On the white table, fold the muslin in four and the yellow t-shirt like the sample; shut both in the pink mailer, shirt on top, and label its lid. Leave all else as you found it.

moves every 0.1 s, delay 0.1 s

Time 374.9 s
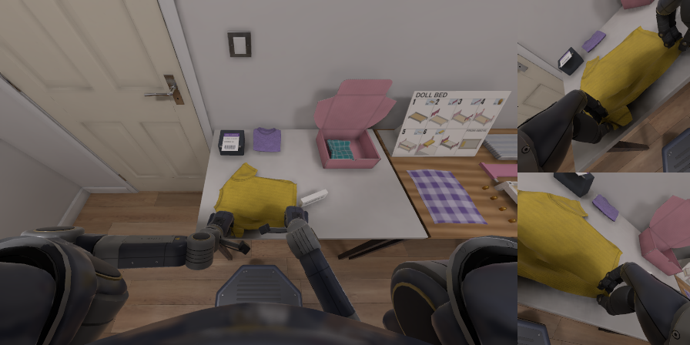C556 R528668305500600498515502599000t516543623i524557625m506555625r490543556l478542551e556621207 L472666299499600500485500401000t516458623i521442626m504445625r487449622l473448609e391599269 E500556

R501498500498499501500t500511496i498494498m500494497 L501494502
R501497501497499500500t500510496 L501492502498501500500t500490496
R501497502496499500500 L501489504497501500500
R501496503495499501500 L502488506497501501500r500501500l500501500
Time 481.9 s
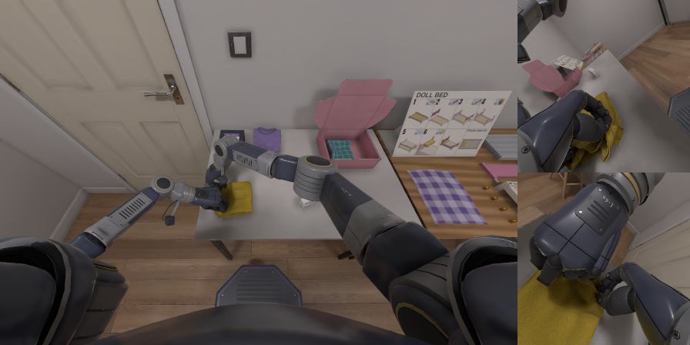C556 R462667346528596502404528494000t516542623i523558625m507556624r490543556l478542551e534591308 L463667319528596501404528494000t516455622i524448624m506447624r490457556l478458551e391604255 E500556

hold
R501499499500500501500
hold
hold
hold
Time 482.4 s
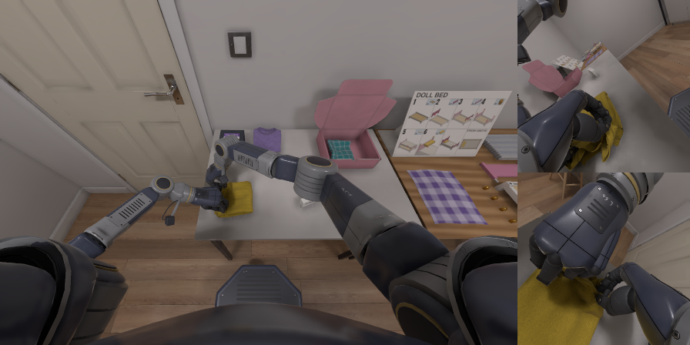C556 R462667346527596502404527494000t516542623i523558625m507556624r490543556l478542551e535591308 L463667319528596501404528494000t516455622i524448624m506447624r490457556l478458551e391604255 E500556

R499499499 L499499499500500501500
R497498499500500502500 L497499500500500502500
R495497499500500503500 L494499500500500503500e495494504
R494498500499500504500 L493499500500500503500e495493503
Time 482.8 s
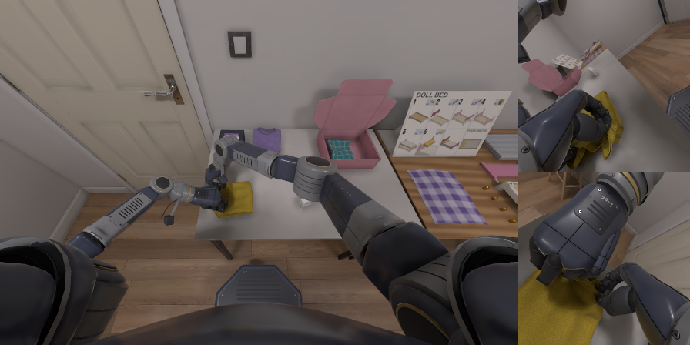C556 R461667346526597502404526494000t516542623i523558625m507556624r490543556l478542551e534591308 L462667320526597501404526494000t516455622i524448624m506447624r490457556l478458551e391604255 E500556

R494499500499500504500 L494499499500500504500e496494502
R494499500500500504500 L495499499500500504500e496494502
R495499499500500504500 L495500499500500504500
R496500499500500504500 L495500500500500504500
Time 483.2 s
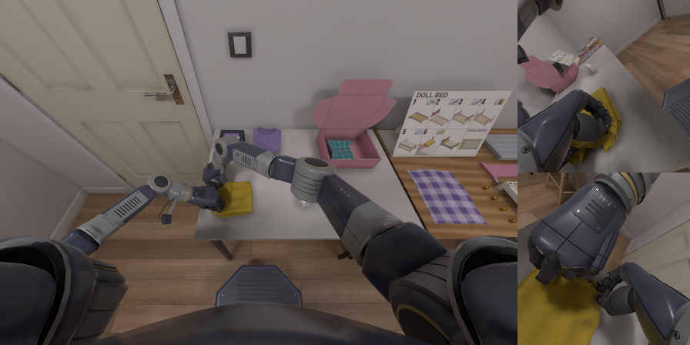C556 R457667347520598501402520494000t516542623i523558625m507556624r490543556l478542551e533592307 L459667320521598501402521494000t516455622i524447624m506447624r490457556l478458551e389601256 E500556

R497501500500500504500 L496501500500500504500
R497501500500500504500 L497501499500500504500
R499500499500500503500 L498501499
R500500499500500502500t501514494i499491497m499493497 L499501499500500502500
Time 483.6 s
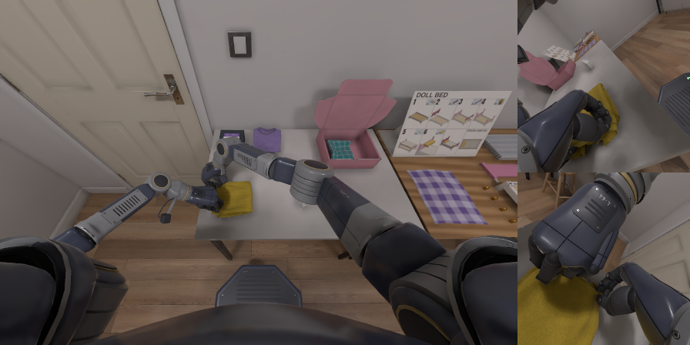C556 R455668347515599501401515494000t516542623i523558625m507556624r490543556l478542551e533593307 L456668320515599501401515494000t516455622i524447624m506447624r490457556l478458551e387599257 E500556

R500500499t500511496i499492498m499495498 L499500499t500491496i499505498m500505497r500500502l500501501
R499499498500500501500t500510496i499493497 L499499499t499502500i500498500m500498500r500501503l501502505
R498498499t500506498i499495498m500497499r500500502l500499501 L498498499500500501500t498510502i500494501m500494501r500502508
R498497499500500501500t499498500i500500499m500501500r500499504l501498505 L498497499t498511502i500495501m500494501r500501505l501501506
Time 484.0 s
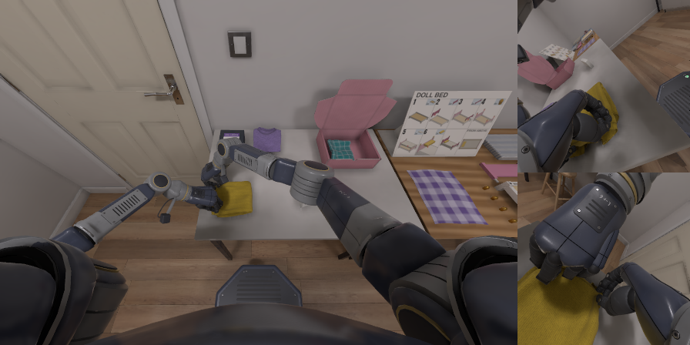C556 R454668347513599500401513494000t516542623i524557625m506556625r490543556l478542551e533593306 L455668320514599501401514494000t517456623i524446625m506446624r490458559l478460554e387598257 E500556

R498496499500500502500t499490501i500505500m500506500r500499506 L498496499500500502500t499514502i500493501m500492501
R498494499500500503500t499491501i500504500m500505500r500499504l501499506 L497495499500500503500t500506500i500496500m500496500r500500502l500501502
R499492499500500503500t499488501i500508501m500508501l500499504 L498492499500500504500t500506500i500494500m500494500r500500502l500500502
R500491499500500504500t500495500i500504500m500504500r500500502 L499490499500500503500t500502500i500497500m500498500r500500502l500500501
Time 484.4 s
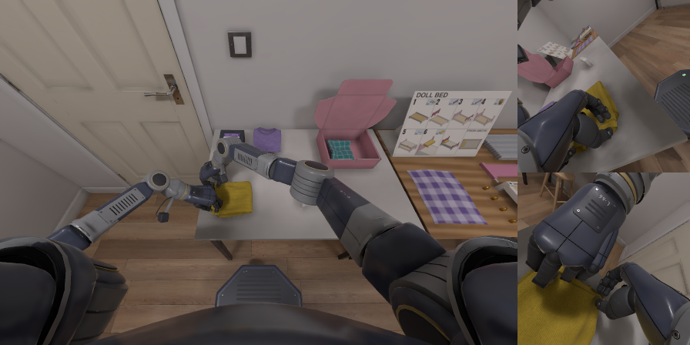C556 R453666347510600500401510494013t515533624i524561625m506561625r490541562l479539557e533593306 L454666320510599501401510494016t515469624i524439625m506438625r490459564l479461559e386597257 E500556

R500491499t500495500i500505500m500505500r500500502l500500502 L499491499501500503500t500504500i500495500m500496500r500500502
R501491499500501502500r500500502 L498491498502500503500t500503500m500497500
R501490499500501502500m500503500r500500502 L498491498502501502500
R502491499500501502500t500498500i500502500 L498491498502501501500t500502500i500498500m500498500e495492499
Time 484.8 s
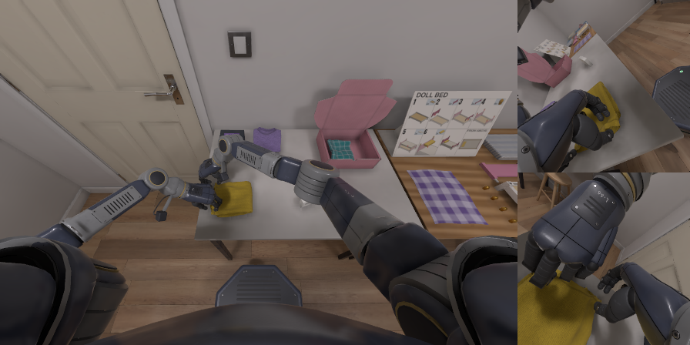C556 R453662347506600500400506495024t515527624i524567625m506566625r490541564l478539560e536594307 L453662320506600503400506494024t515473624i524433625m506433625r490459566l479461559e384593258 E500556

R502491500i500501500r500499501 L498491498503500501500
R502492501500500502500t500498500i500501500m500501500 L498491497503500502500t500502500m500499500
R502491501500501502500 L497492497503501502500
R503491501i500501500m500502500 L498492497502501501500i500499500m500499500
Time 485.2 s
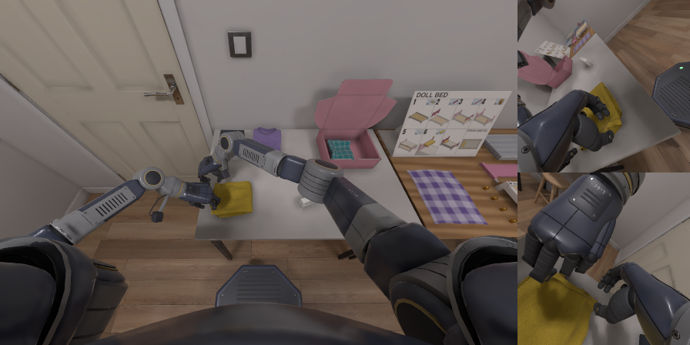C556 R453659348503600500400503495027t515526624i524568625m506568625r490540566l478539560e539594308 L451659319504600507400504495028t515474624i524432625m506432625r490459566l479461559e382590256 E500556

R503491502500501501500t500499500 L498491497502500501500
R503491502500500502500t500499500i500501500 L497491496503500502500t500501500i500499500m500499500
R503491502500500502500i500501500 L497492496503501502500i500499500
R504491502t500499500i500501500m500501500e504495503 L498492496503501502500t500501500i500499500m500499500
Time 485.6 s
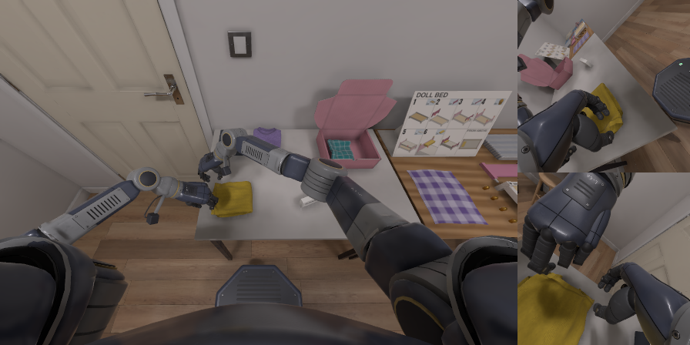C556 R454655349501600500400501496030t515525624i524569625m506570625r490540566l478539560e541593308 L450655318502599510400502496030t515475624i524431625m506431625r490459566l479461559e380588254 E500556

R504492502500501501500t500499500i500501500 L498493496
R504493503 L498494496502500501500
R503495502 L499495497
R502496500500500501500 L500497498
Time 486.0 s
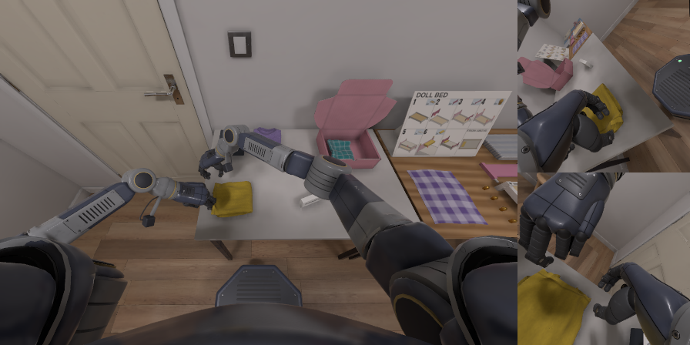C556 R455652351500600500400500497031t515524624i524570625m506570625r490540566l478539560e543592309 L448653317500599514400500497031t514476624i524430625m506430625r490459566l479461559e379586251 E500556

R502498499 L501498499
hold
hold
hold
R501502497 L504501501
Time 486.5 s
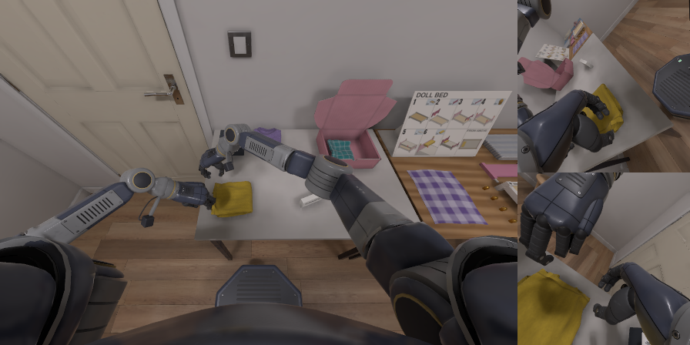C556 R455652351499600500400499497031t515524624i524570625m506570625r490540566l478539560e543592309 L448652317500599514400500497031t514476624i524430625m506430625r490459566l479461559e379586251 E500556

R501505496t500499500 L507503503499500501500t501501500i500499500
R503508495 L510506505497500501500
R503511493 L512509507496500500500
R503513493500499500500 L513511508495500500500
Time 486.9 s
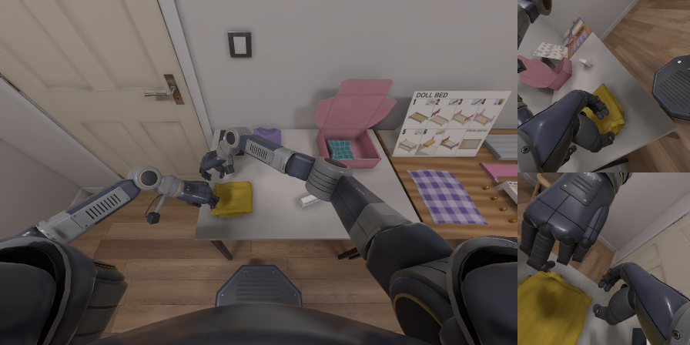C556 R455655349499600500400499497032t515523624i524570625m506570625r490540566l478539560e544593309 L451654319499599511400500497032t515477624i524429625m506430625r490459566l479461559e380587255 E500556

R503513494i500501500 L512512507495500500500m500499500
R502512495 L509512505495499500500
R502513495501499499500 L506512504496499500500e506504515
R502513497 L505513502497500500500
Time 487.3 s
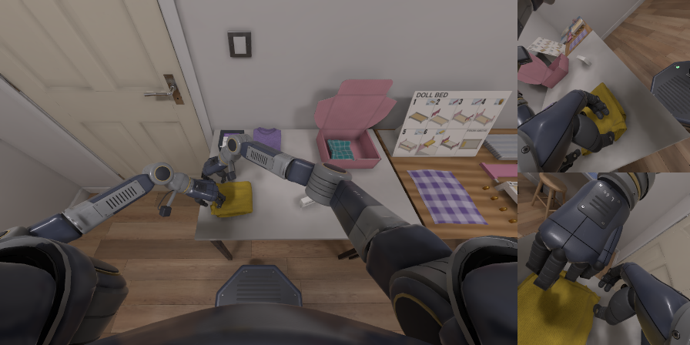C556 R456661347500600500400500496033t515523624i524571625m506570625r490540566l478539560e544596307 L455660322500600503400500496033t515477624i524429625m506429625r490459566l479461559e383590263 E500556

R502513498500500500500 L503514501
R502514499 L502515501
R502513498 L501515500500500500500
R501510498 L501512499
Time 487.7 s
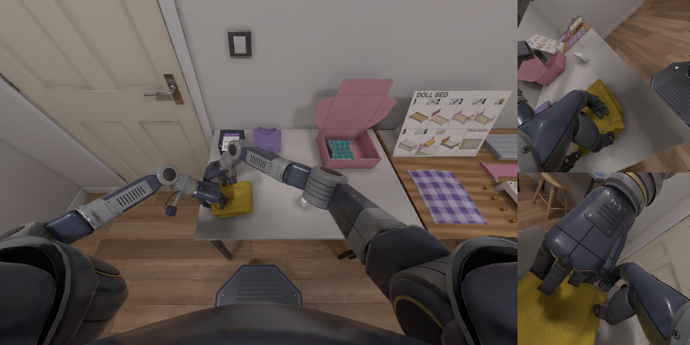C556 R456667347500600500400500496033t515523624i524571625m506570625r490540566l478539560e542598305 L456666323500600500400500496033t515477624i524429625m506429625r490459566l479461559e386592266 E500556

R501506499 L501508500
R501503499 L501504500
hold
hold
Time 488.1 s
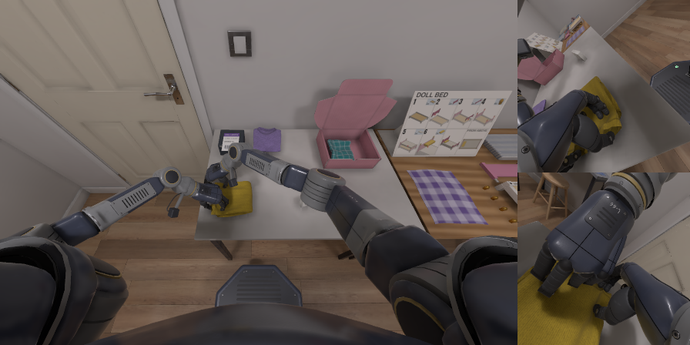C556 R456670347500600500400500496033t515523624i524571625m506570625r490540566l478539560e541599304 L456670323500600500400500496033t515477624i524429625m506429625r490459566l479461559e387595266 E500556

hold
R501500499t501499500 L501500499
R501501499 L501501499
R501502499
R501502499 L500501499
R501502499 L500502500
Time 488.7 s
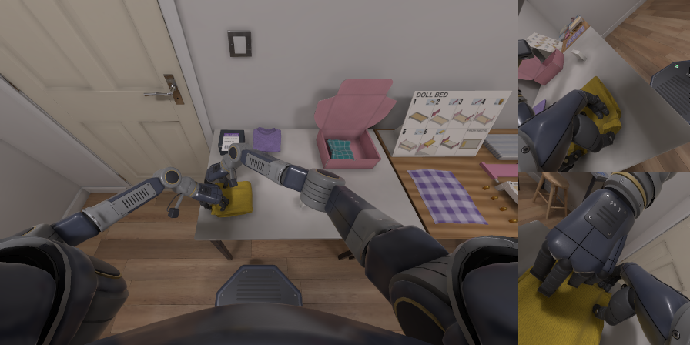C556 R456670347500600500400500496033t515523624i524571625m506570625r490540566l478539560e540599304 L456670323500600500400500496033t515477624i524429625m506429625r490459566l479461559e387595266 E500556

R501502499t500500501 Li499500500
R501503499
L500502499
R502503499t500504500i500498500m500499500 L501502500t500497500i500501500m500501500
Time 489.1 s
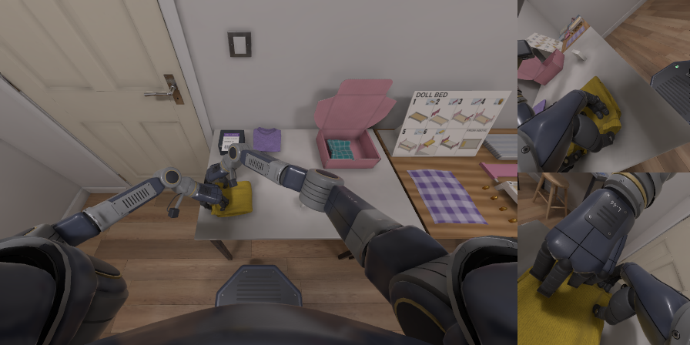C556 R456671347500600500400500496033t515523625i524571625m506570625r490540566l478539560e540599305 L456670323500600500400500496032t515477624i523429625m506429625r490459566l479461559e387595266 E500556

R504503499t501511498i499494499m500495499r500500498l501500498 L502502500t500491499i500504500m500504499r500500498l500500498
Rt501519495i499490498m500491498r500500497l501500497 L502502500t501482495i499508498m500508497r500500497
R503503499t502523493i499489497m500489497r500500497 L502502500t502475492i499513497m500513496r500500497l501500497
R503502498t502520493i499490498m500490497r500500497l501500497 Lt502479492i499512497m500512496r500500497
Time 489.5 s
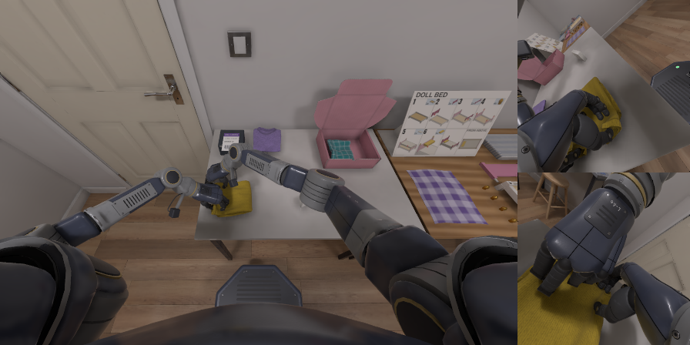C556 R457671347500600500400500496019t516531623i523565624m506566624r490540564l479539558e540600305 L457670323500600500400500496019t516468623i523433625m506433624r490459564l478461558e387596267 E500556

R503501498t501511496r500500497 L502501499t501489496m500507498r500500497l501499498
R503502498t501507498l501500498 Lt501493498i499507499m499505499r500500497l501499498
R504502499t501505499m500497500r500501497l500500498 L503501498t500496499i499505499m499504500r500500497l500500498
R504502499t501506498i500493498m499496499l500500498 L503501499t500494498i499506499m500505499l500500498
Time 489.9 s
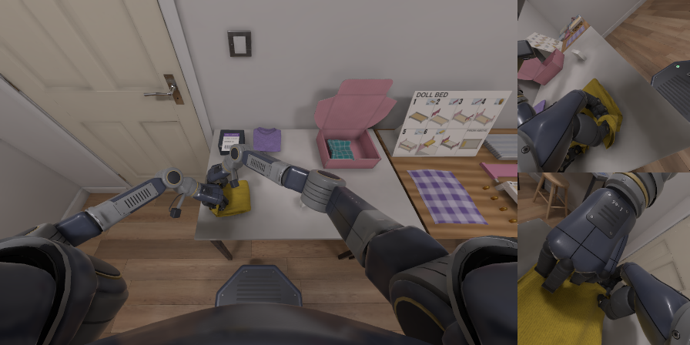C556 R457671347500600500400500496002t516543620i523561624m506559622r490540561l479539555e541600304 L458671323500600500400500496000t517455619i523441623m506441622r490459561l479460555e388596267 E500556

R504503499t501505499i500494499r500501497l500500498 L503502499t500495499i500505499m500504499r500499497l500500498
R505504499t501509497i499492498m500494498l500501498 L503502499i500505499m500504499l500499498
R505504499m500494498r500501498 L504502499l500499498
R505504499t502516493i498488496m500490496l500501499 L504501499t501489496i499507498m500506498r499499499
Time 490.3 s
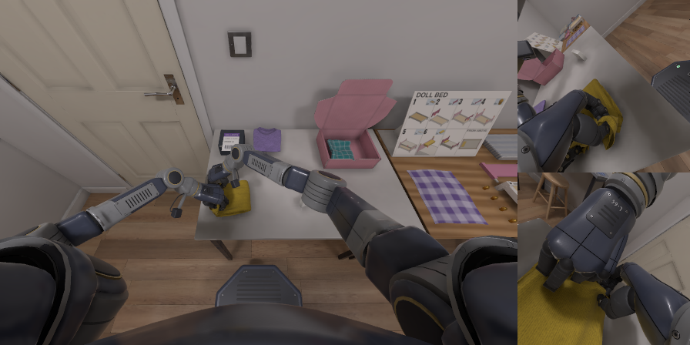C556 R458671347499600500400499496002t516543621i523561624m506559623r490541557l479540553e542601304 L458671323500600501400500496000t516457621i523443624m506443623r490459558l479460553e388596267 E500556

R506504499i498487496r500501499l500501499 L504501499r499499499l500499499
R506504499t502518492i498486496m499489496r499501499 L504502499t502482492i498510497m499509496
R506504499t502519491i498485495m499489495l500501499 Lt502480491i498511496m499510495r500499499
R506505499t502520491m499489495r500501500 L503502499
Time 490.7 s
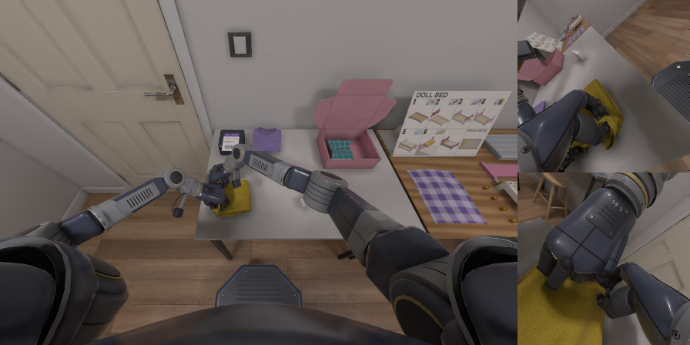C556 R459671347499600500400499496001t516543621i523560625m506558624r490542556l478541551e543601304 L459671323500600500400500496000t516457621i523443624m506444623r490458556l478458551e388596268 E500556

R506505499i498485494m500488494r500501500 L504502499t503479490i499512495m500510495
R506504499 L504502499
Rt502521490i498484494 L503502499
Lt502478490
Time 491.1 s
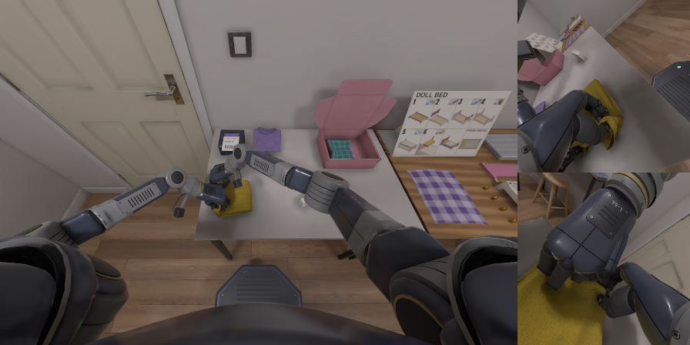C556 R460671347499600500400499496001t517543621i523560625m507558624r490543556l478542551e544601304 L460671324500600501400500496000t517457621i524444624m506446623r490457556l478458551e389596268 E500556

hold
R503504499
Li497513495m500510495
hold
hold
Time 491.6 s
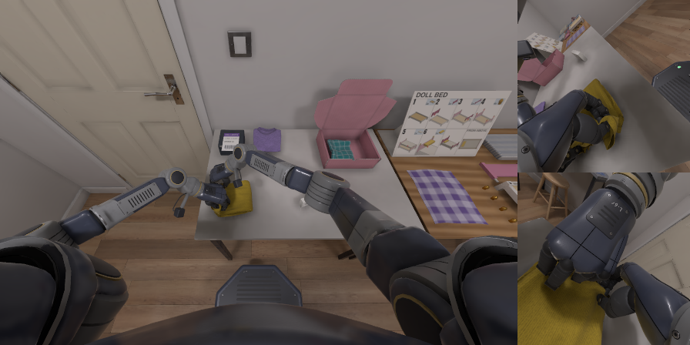C556 R460671347499600500400499496001t517543621i524560625m508558624r490543556l478542551e544601304 L460670324500600501400500496000t517456622i524443624m507446623r490457556l478458551e389596268 E500556

Lt501478489i497514495
Rt501519492i497485495m498488495 Lt501479490i497513495m498510495
R503502499t501518492i497486495m498489495 L501501498t501481491i497512496m498509496
R504500499t501517493 L501500498t501481492
R504498499i498486495m499490495 L502498498t501482492i497511496m499508496
R504495498t501516493 L502495498
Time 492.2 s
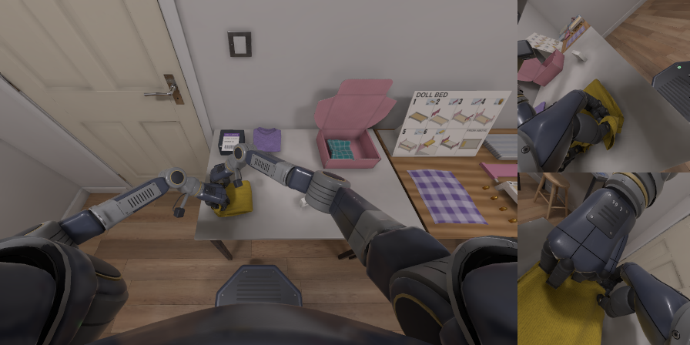C556 R461671347500600500400500496001t516543622i523560625m507557624r490543556l478542551e544601304 L460670323500600500400500496000t517457622i524444625m506447623r490457556l478458551e389596268 E500556

R504491498 L502492498t501482492
R504489499t501516493 L503491498500499500500
R503489499i498487496 L503490498
R504489499m499490496 L504489499m500508497
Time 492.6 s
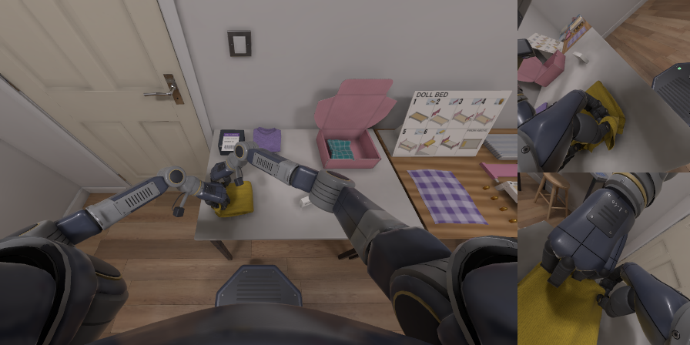C556 R462667347500600500400500496001t517542622i523560625m507557624r490543556l478542551e547601304 L461667323500600500400500495000t517457622i523444625m506447623r490457556l478458551e388595268 E500556

R506488500 L505489499t501483493
R507486500500499499500 L507488499
R507486500t501517493 L508486499
R507487499500500500500 L508487500t501482492m499508496
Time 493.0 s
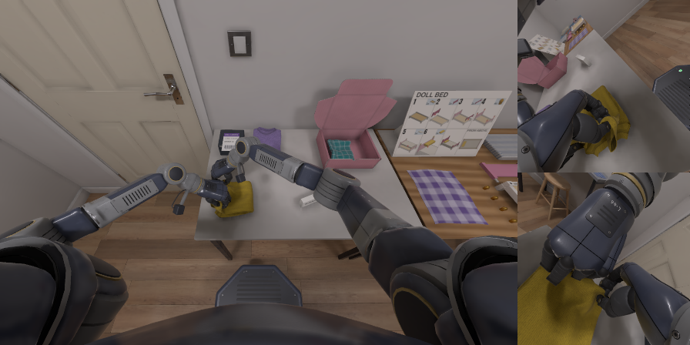C556 R464662347501600500400501495001t517542622i523559626m507557625r490543556l478542551e550600305 L463662323500600500400500495000t517457623i523444625m507447624r490457556l478458551e387593269 E500556

R506490499 L507490500e500493508
R504493500i498487495 L505493499e500494507
Rm498490495 Le501498504
R501499499
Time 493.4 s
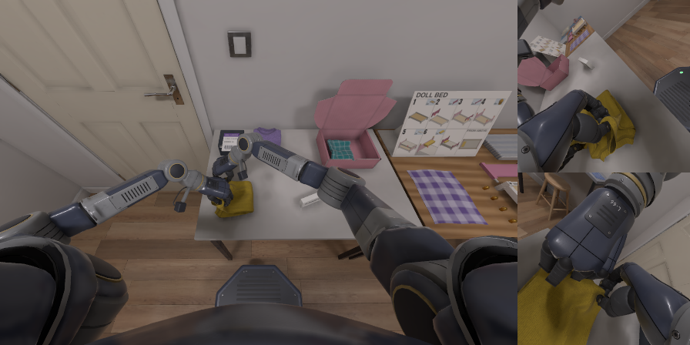C556 R466659347501600500400501495001t517542622i523559626m507557625r490543556l478542551e553599305 L465658323500600500400500495000t517457623i523444625m506447624r490457556l478458551e386591271 E500556

hold
hold
R503497499 L503498499
R504495499 L504495500
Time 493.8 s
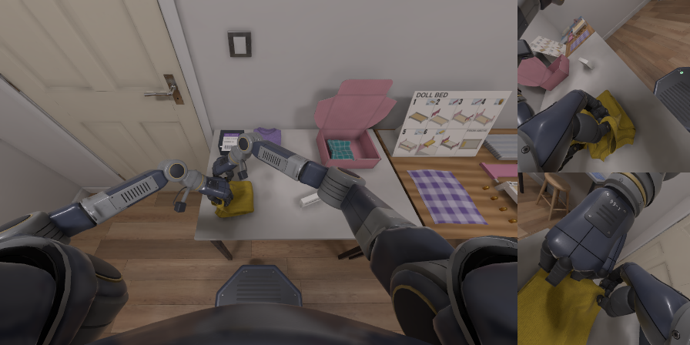C556 R466659347501600500400501495001t516542623i523559626m505556625r490543556l478542551e553599306 L465658323500600500400500495000t517457623i523444625m506447624r490457556l478458551e387591271 E500556

R506492499 L506492500
R509489499 L509490500
R512486500500500501500 L513487501
R515485500e515496502 L516485501
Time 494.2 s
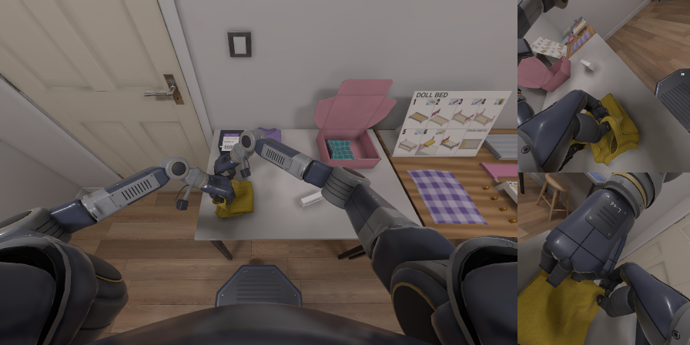C556 R469655347501600500400501495001t516542623i523559626m505556625r490543556l478542551e556599306 L468655323500600500400500495000t517457623i523444625m506447624r490457556l478458551e387590273 E500556

R517485500 L518486500
R518487500 L519488501500501500500
R519488500 L520488501
R521488500 L522488500500500500500
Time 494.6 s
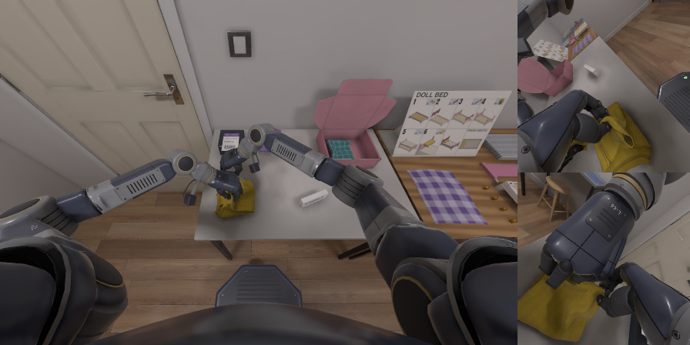C556 R475649348500600500400500495001t516542623i523559626m505556625r490543556l478542551e562598306 L476649324500600500400500496000t517457623i523444625m506447624r490457556l478458551e389588279 E500556

R523490501 L524490500e511495520
R524492500 L525492500
R525495500 L525495501
R525497501 L525498501
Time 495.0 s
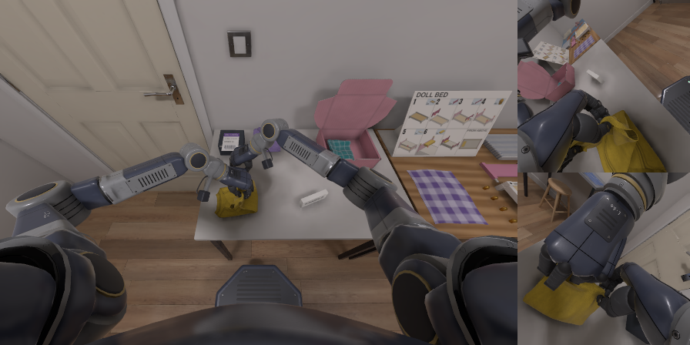C556 R485645348500600500400500495001t516542623i523559626m505556625r490543556l478542551e570598304 L486645324500600500400500496000t517457623i523444625m506447624r490457556l478458551e393586287 E500556

R525500501e516501493 L526500500
R525502500e516501493 L527502500
R524503500e513502492 L525503500
R520503499e510503493 L521503500
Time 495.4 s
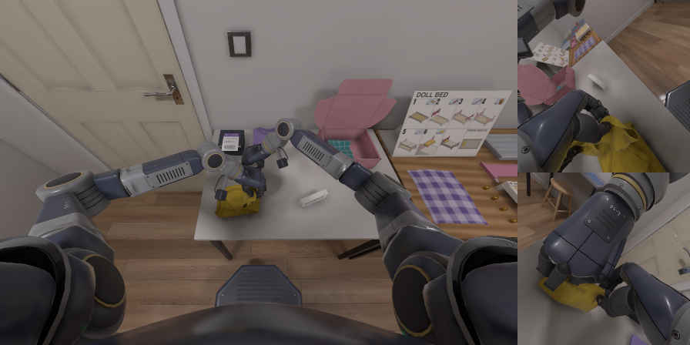C556 R496645349500600500400500496001t516542623i523559626m505556625r490543556l478542551e577599300 L497646325500600500400500496000t517457623i523444625m506447624r490457556l478458551e400587294 E500556

R515503499e507502495 L515503499
R510504500 L510503499
R507504500 L507503499
R506504499 L505504499
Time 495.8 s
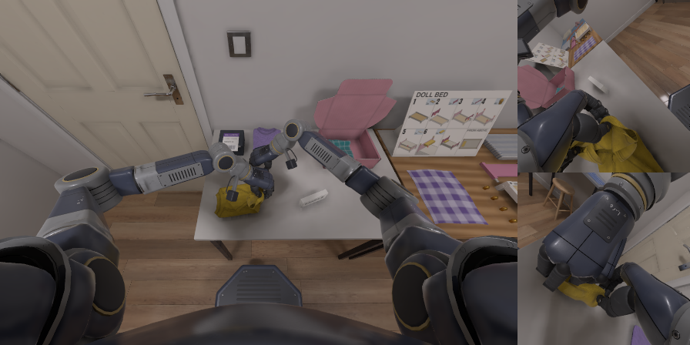C556 R502647349500600500400500495001t516542623i523559626m505556625r490543556l478542551e580601298 L503647325500600500400500496000t517457623i523444625m506447624r490457556l478458551e406588298 E500556

R504503499 L504504499
R502503499 L503503498
L501502498
R500501499 L500502499
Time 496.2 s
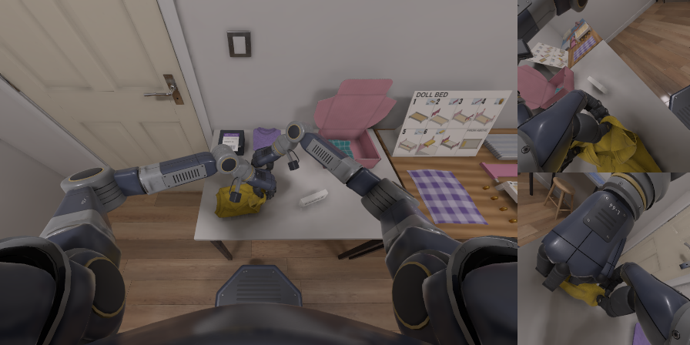C556 R504649349500600500400500495001t516542623i523559626m505556625r490543556l478542551e581601297 L505649325500600500400500496000t517457623i523444625m506447624r490457556l478458551e407589299 E500556

hold
hold
L500499499
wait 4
L499499499
R499500499
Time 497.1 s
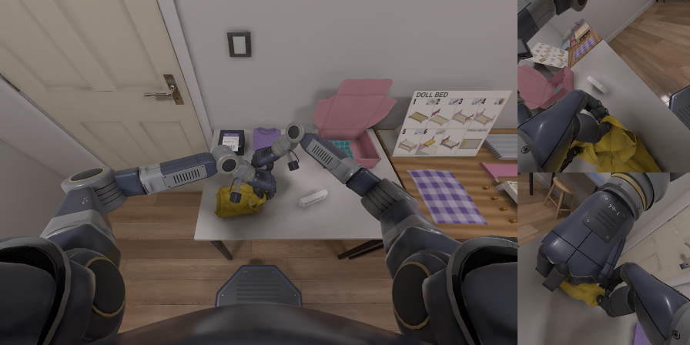C556 R504649349500600500400500495001t516542623i523559626m505556625r490543556l478542551e581602297 L505649325500600500400500496000t517457623i523444625m506447624r490457556l478458551e407590298 E500556

hold
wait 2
R499498499t502521490i498485494m500489494 L499499499t501478490i498514495m499510495
R498498499500501500500t502522490i498484494m500488494 L497499499t501477489m499510494
R495497500 L495498499
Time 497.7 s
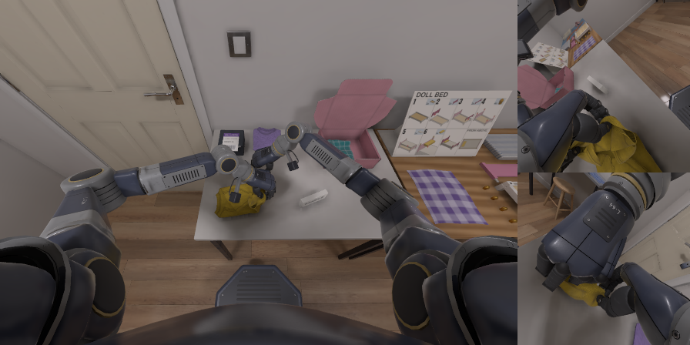C556 R503649349500600500400500495001t516542622i523559626m505556625r490543556l478542551e580602297 L504649325500600500400500496000t517457623i523444625m506447624r490457556l478458551e407590298 E500556

R493497500 L493498498500501500500i497514494m499511494e495496499
R491497500500501500500t502523490 L490498499
R489498499 L488498499
R487499499t502523489m499487493 L487498499t501476488i497514494
